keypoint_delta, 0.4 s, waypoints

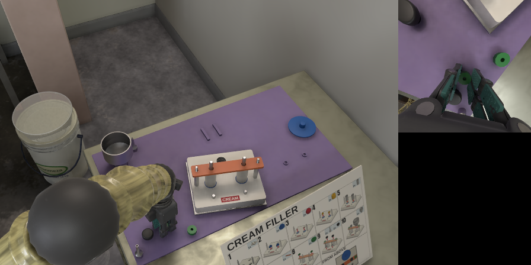R -99 1100 564, 0 100 0, 61 0 -79, 24. Base. Camera 1132, 0 77 64, 100 0 0

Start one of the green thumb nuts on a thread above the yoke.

R503488502514499481486499519
